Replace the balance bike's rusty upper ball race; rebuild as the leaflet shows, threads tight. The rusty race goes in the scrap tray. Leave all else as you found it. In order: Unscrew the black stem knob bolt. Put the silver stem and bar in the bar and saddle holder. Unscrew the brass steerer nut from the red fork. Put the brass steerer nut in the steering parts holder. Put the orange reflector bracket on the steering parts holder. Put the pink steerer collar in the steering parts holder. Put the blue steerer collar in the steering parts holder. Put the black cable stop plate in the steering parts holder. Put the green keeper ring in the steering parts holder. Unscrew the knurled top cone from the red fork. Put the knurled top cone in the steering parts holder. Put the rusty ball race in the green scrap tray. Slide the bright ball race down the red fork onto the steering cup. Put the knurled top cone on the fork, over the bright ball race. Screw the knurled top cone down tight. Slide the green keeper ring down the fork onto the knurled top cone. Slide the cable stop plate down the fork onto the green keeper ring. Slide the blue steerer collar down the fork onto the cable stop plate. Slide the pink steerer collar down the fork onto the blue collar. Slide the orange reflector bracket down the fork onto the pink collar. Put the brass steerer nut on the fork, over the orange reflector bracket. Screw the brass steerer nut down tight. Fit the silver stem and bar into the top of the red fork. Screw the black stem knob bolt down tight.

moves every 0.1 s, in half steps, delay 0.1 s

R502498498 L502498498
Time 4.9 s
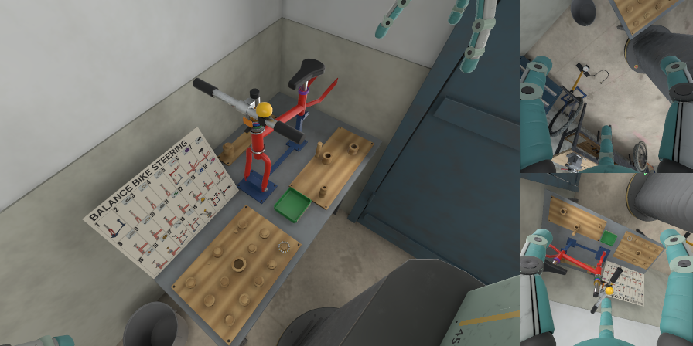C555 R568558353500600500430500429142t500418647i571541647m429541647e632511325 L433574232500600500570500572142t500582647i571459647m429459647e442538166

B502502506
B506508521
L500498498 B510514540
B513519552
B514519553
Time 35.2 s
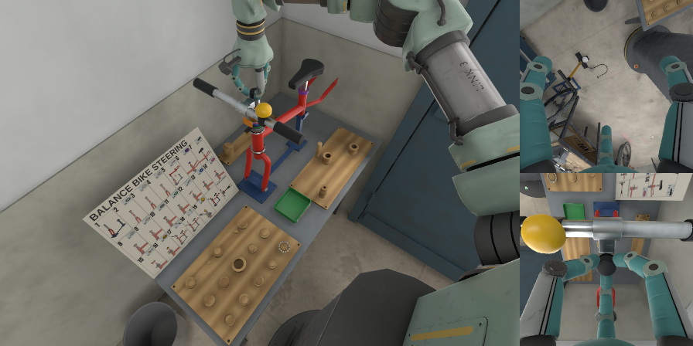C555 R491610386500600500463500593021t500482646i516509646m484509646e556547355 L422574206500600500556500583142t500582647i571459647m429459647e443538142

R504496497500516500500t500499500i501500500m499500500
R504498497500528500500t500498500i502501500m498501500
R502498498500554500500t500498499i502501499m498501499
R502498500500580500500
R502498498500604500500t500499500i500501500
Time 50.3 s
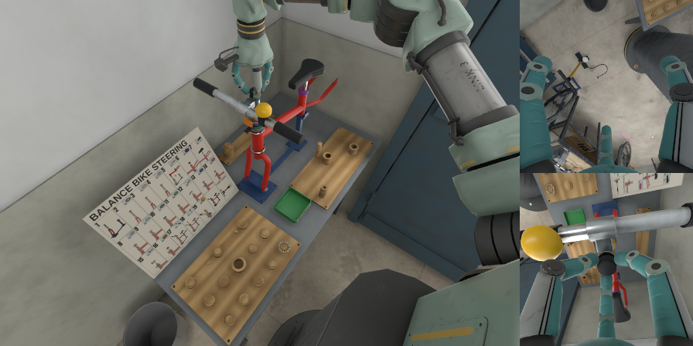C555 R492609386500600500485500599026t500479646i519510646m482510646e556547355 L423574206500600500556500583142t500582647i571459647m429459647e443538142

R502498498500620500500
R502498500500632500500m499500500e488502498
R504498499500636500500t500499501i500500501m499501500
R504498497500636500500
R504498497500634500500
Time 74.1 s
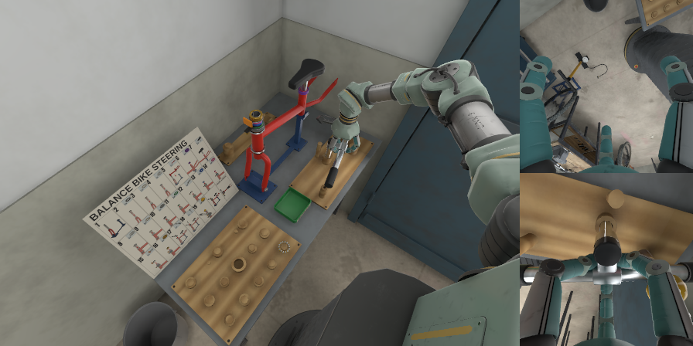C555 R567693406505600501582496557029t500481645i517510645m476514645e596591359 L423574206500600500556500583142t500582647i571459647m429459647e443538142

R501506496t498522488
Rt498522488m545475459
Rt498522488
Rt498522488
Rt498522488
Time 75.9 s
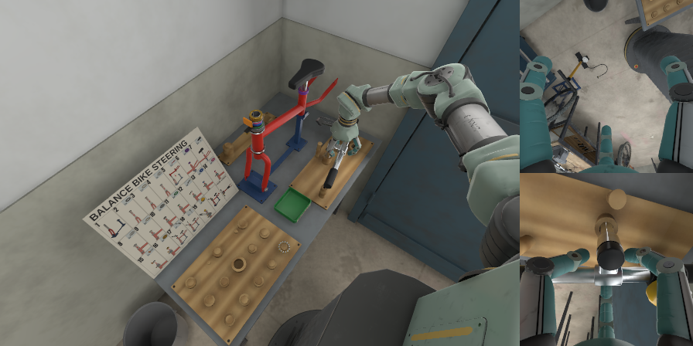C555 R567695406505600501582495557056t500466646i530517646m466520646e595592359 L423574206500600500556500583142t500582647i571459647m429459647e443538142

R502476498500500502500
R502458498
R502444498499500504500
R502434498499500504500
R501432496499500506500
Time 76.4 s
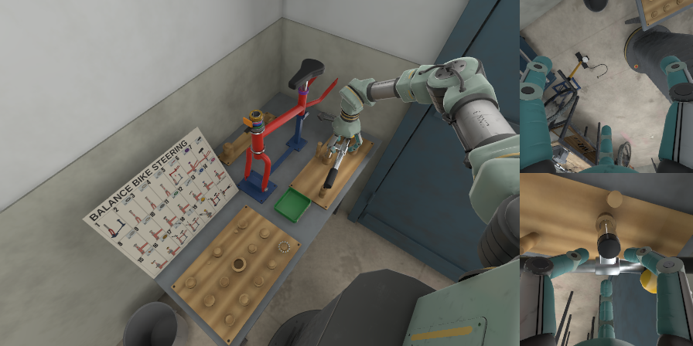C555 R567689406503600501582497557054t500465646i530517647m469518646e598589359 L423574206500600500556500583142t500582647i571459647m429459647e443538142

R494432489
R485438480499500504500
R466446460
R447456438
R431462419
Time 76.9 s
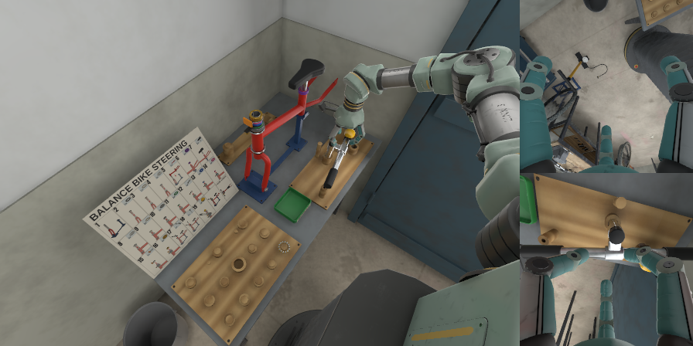C555 R564676402500600500582500557054t500465646i530518647m469518646e606582358 L423574206500600500556500583142t500582647i571459647m429459647e443538142

R421464406500502500500
R416458404500506500500
R415450409500512500500i499500500e477480509
R417438420498522502500t500504500i496498500m504498500
R422428434498532500500
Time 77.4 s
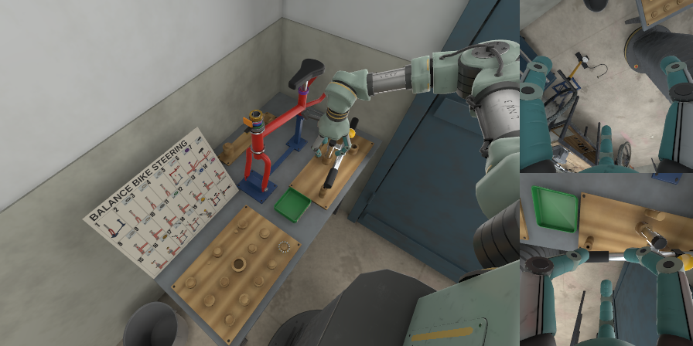C555 R546667384500600500584500554054t500465646i530517647m469518646e606579358 L423574206500600500556500583142t500582647i571459647m429459647e443538142

R431422449498540500500t500500501i499499500m501500500
R438420462500544500500t500510497i486492495m513492495
R448420473500546500500t500501500i499499500m501499500
R453420478500546500500t500511497i487492496m513493496
R455422482498546500500t500496501i506503502m495503502
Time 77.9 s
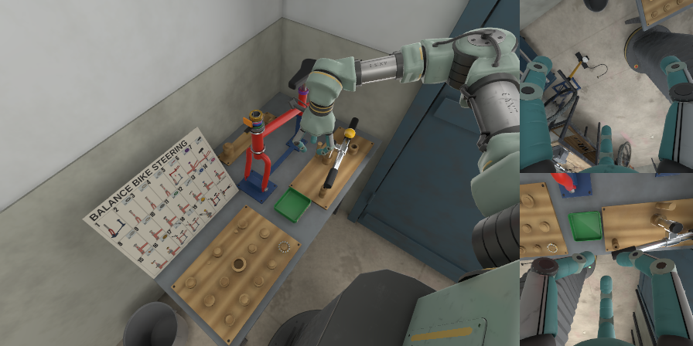C555 R532651374500600500597500526036t500473645i521512645m478513645e600574360 L423574206500600500556500583142t500582647i571459647m429459647e443538142

R455422482498546500500
R455424482500546500500t500494502
R455422482500546500500
R453424484500546500500
R452422486500546500500
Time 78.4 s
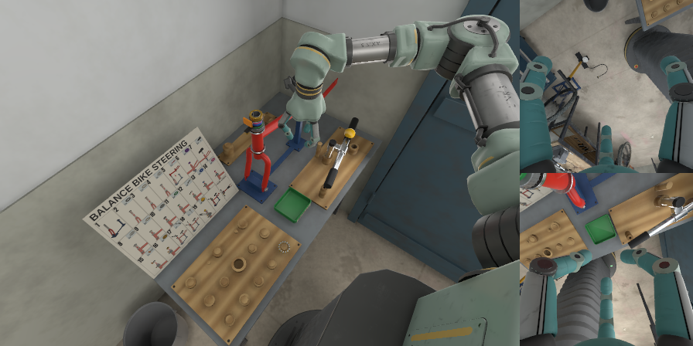C555 R522635371500600500600500491044t500469646i526515646m474515646e593569361 L423574206500600500556500583142t500582647i571459647m429459647e443538142

R445424493500544500500
R436426503500544500500
R428438520500538500500
R422454537500528500500
R419474555500516500500
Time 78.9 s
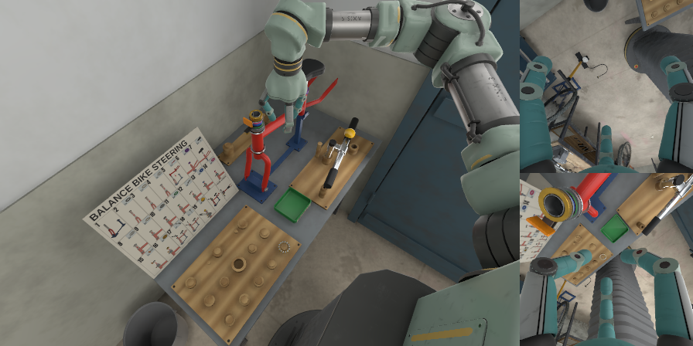C555 R508620372500600500592500460045t500469647i526515646m474515646e581562361 L423574206500600500556500583142t500582647i571459647m429459647e443538142

R418488568
R428502566
R445512554
R468520533
R488526516
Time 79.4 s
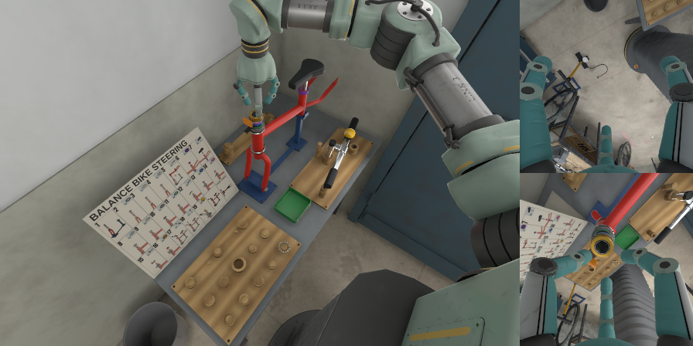C555 R493619384500600499590499455045t500469647i526515646m474515646e560560359 L422574206500600500556500583142t500582647i571459647m429459647e443538142

R499522504
hold
hold
hold
hold
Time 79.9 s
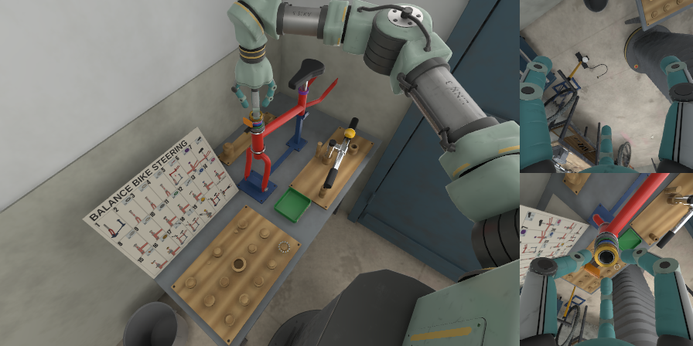C555 R491623386500600500590500456045t500469647i526515646m474515646e557563359 L423574206500600500556500583142t500582647i571459647m429459647e443538142

hold
hold
R504498499
hold
hold
hold
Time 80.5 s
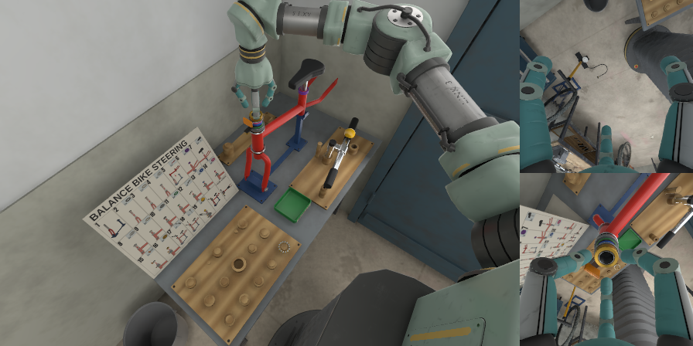C555 R491623386500600500590500456045t500469647i526515646m474515646e557563359 L423574206500600500556500583142t500582647i571459647m429459647e443538142

hold
R504504497
R504512497
R504520497
R502524498
R502524498
R502522498
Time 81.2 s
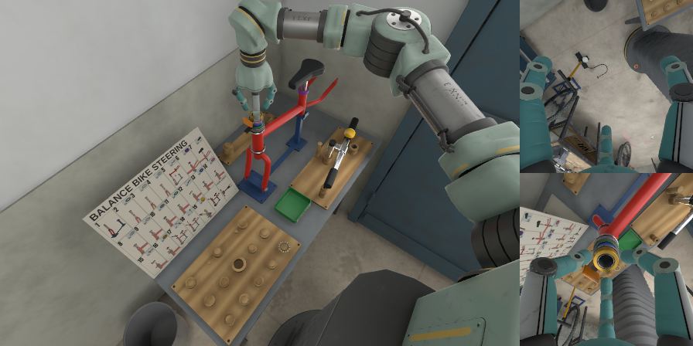C555 R492626386500600500590500456045t500469647i526515646m474515646e557565359 L423574206500600500556500583142t500582647i571459647m429459647e443538142

hold
hold
hold
R504498497t500504500i497498500m503498500
Rt500511500i491495500m509495500
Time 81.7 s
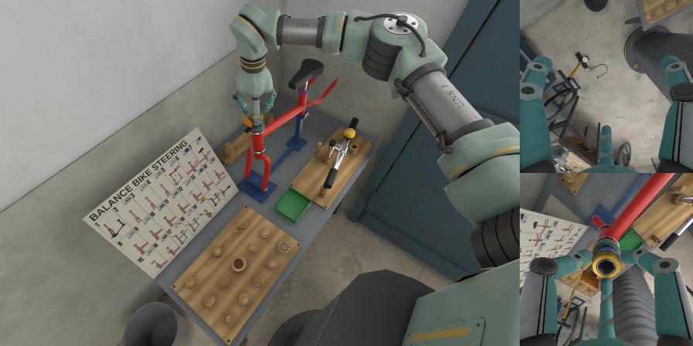C555 R491629386500600500590500456045t500469647i526515646m474515646e557566359 L423574206500600500556500583142t500582647i571459647m429459647e443538142

Rt500506498i492496498m507496498
Rt500502500i498499500m501499500
Rt500506498i495497498m504497498
Rt500516494i483490492m517490492
Rt500525488i472483482m528484483
Rt500528486i469482479m531482480
Rt500527486
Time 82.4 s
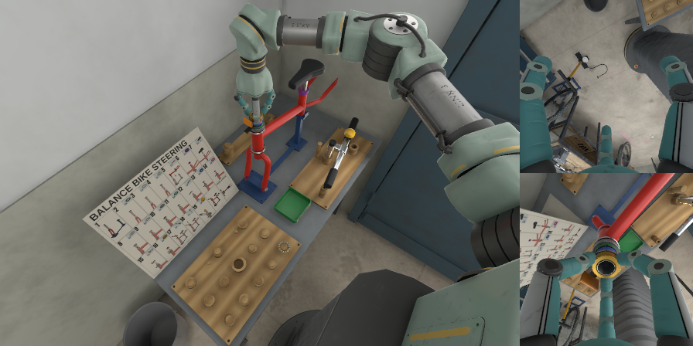C555 R491630386500600500590500456030t500477646i520511646m480512645e558567359 L422574206500600500556500583142t500582647i571459647m429459647e443538142

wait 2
R504496497500486500500
R504496497500470500500
R504496497500458500500
R502496498500454500500
R502496498500452500500
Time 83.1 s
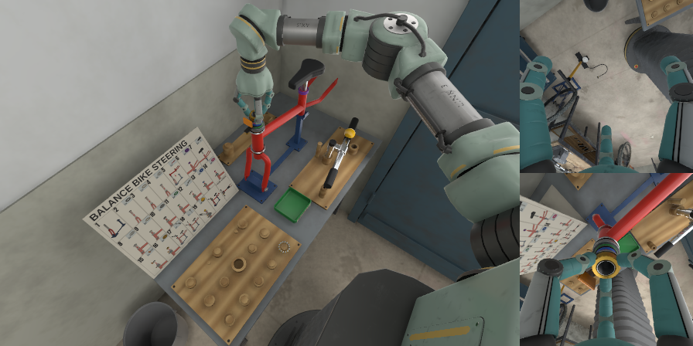C555 R491630386500600500596500471030t500477646i519512645m479511645e558566359 L422574206500600500556500583142t500582647i571459647m429459647e443538142

R501496496500452500500
R503496496500452500500i472480480m531484480
R503496496500454500500
R504496497500454500500
R504496497500456500500
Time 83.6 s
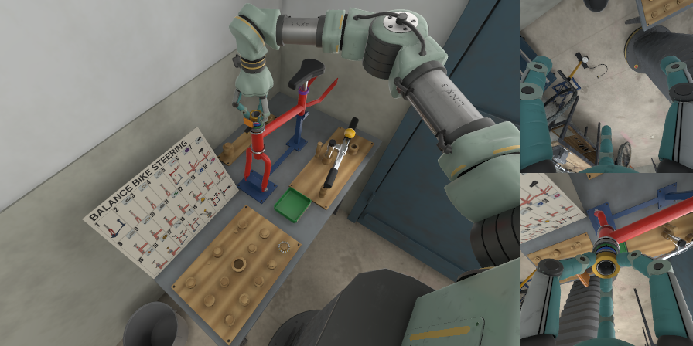C555 R491629386500600500600500506030t500477646i519512646m480511645e557565359 L422574206500600500556500583142t500582647i571459647m429459647e443538142

R504496497500468500500
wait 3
Rt500520490i477485486m524487486
Rt500507498i492495497m509495497
Rt500499500i501500500m499500500
Rt500498500i502501500m498501500
Rt500497500i502501500m497502500
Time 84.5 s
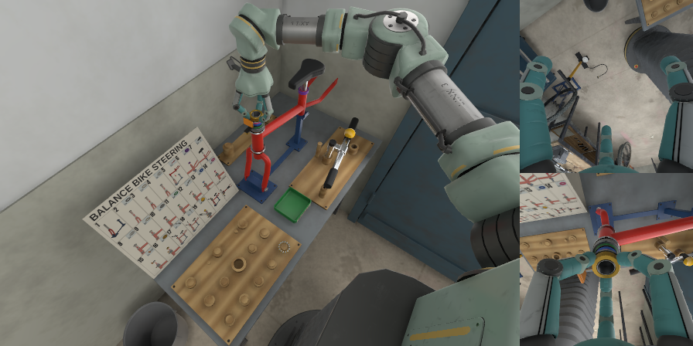C555 R491629386500600499597500523032t500475647i521512646m479512646e557565359 L423574206500600500556500583142t500582647i571459647m429459647e443538142

hold
R502498498m499501500
hold
R502496498
R502488498
R502480498
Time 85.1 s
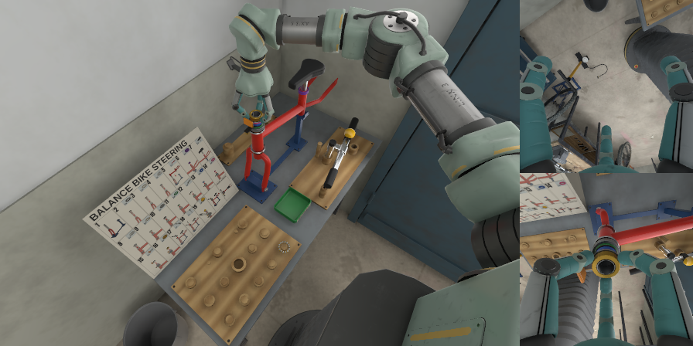C555 R492629386500600499597500523038t500472647i523513646m476513646e557565359 L423574206500600500556500583142t500582647i571459647m429459647e443538142

R502474498
R504474497
R504480497t500499500i502501500
Rm499501500
hold
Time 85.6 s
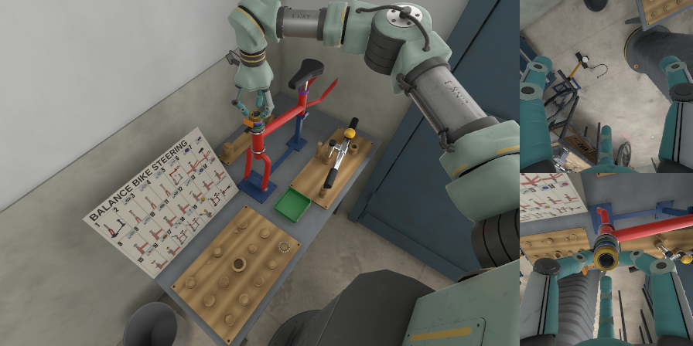C555 R492625386500600500597500523038t500472647i523513646m476513646e557563359 L423574206500600500556500583142t500582647i571459647m429459647e443538142

Rm499501501
hold
R502498498t500505500i497498501m502499501
R502498498500502500500t500512500i490494500m510494500
R502498498502506500500t500512500m511494500
R502498498502514500500t500503499i496498498m505497498
R502498498500528500500t500511495i485492493m515491493
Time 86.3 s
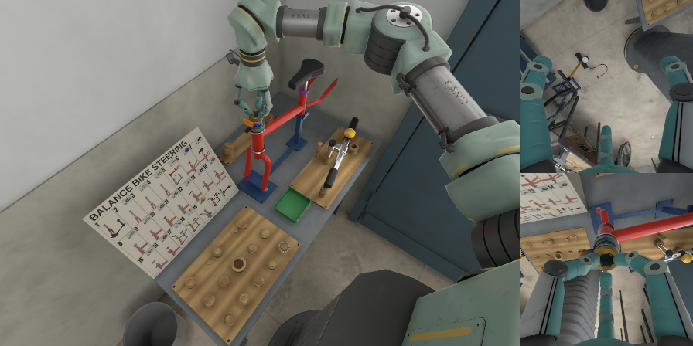C555 R491625386500600500598500521021t500482647i517509647m483510647e557562359 L423574206500600500556500583142t500582647i571459647m429459647e443538142

R502498500500552500500t500503499i497498499m504498498
R502498500500578500500t500513495i486492493m515492493
R502498498500602500500t500517491i481489487m520489486
R504496497500616502500t500499501i501500501m499501501
R504496497500622502500t500499501i499500501m500500501
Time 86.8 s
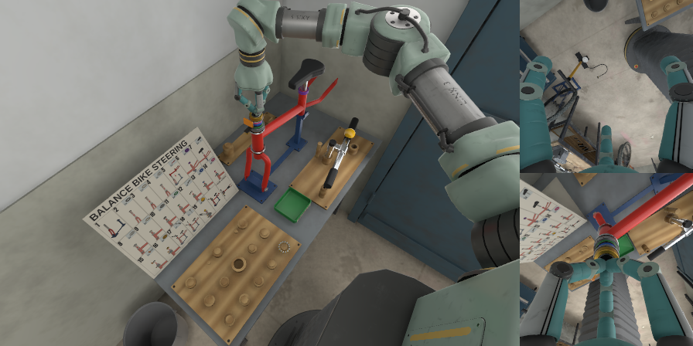C555 R491625386500600500596500471000t500493642i506503641m495503641e557563359 L423574206500600500556500583142t500582647i571459647m429459647e443538142

R504498497500626500500t500494503i506504504m494504504
R502498498500626500500t500495503i505504504m494504504
R502498498500626500500
R502496498500626500500i503502502
R502498498500626500500
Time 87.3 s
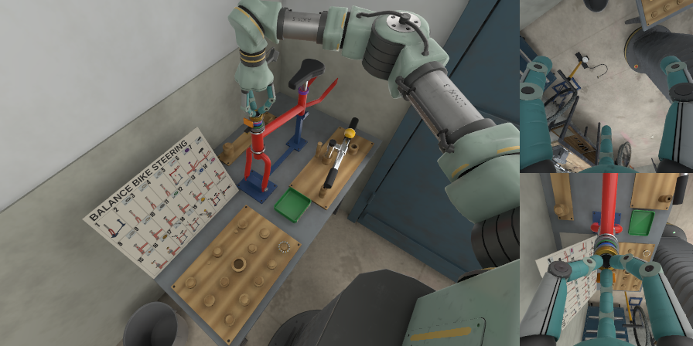C555 R491625386500600500534500406013t500486647i512507646m488507646e558566359 L423574206500600500556500583142t500582647i571459647m429459647e443538142

R502498498500626500500
R504498497500626500500
R504498497500626500500
R504498499500626500500
R502496500500626500500
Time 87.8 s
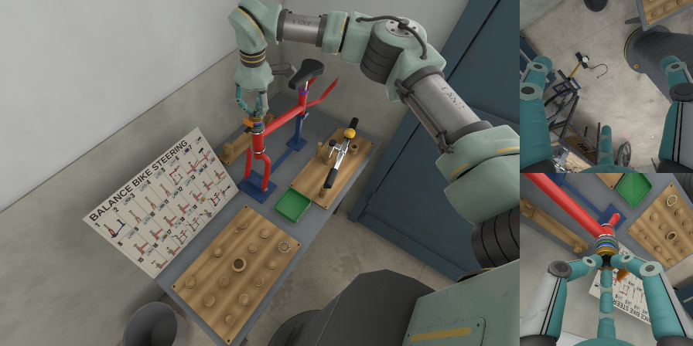C555 R492625386500600500444500417014t500485647i513508647m487508646e558568360 L423574206500600500556500583142t500582647i571459647m429459647e443538142

R502496500500628500500
R502498498500628500500
R501498496500626502500
R502498498500626502500
R504498497500622500500
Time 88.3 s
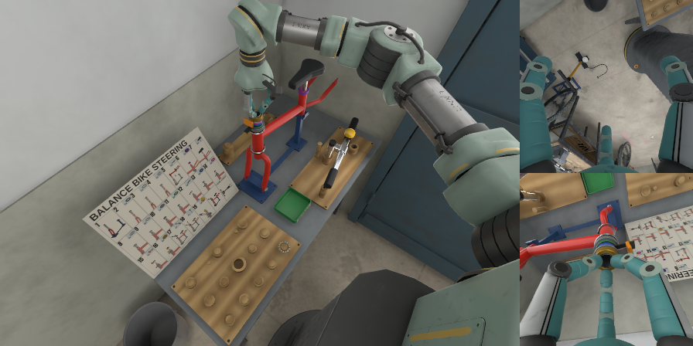C555 R491625386500600500400500497014t500485647i513508647m487508646e557571360 L422574206500600500556500583142t500582647i571459647m429459647e443538142

R504500497500598500500
R502504498500568500500
R502510498500538500500
R502512498500520500500
R502510498500504500500
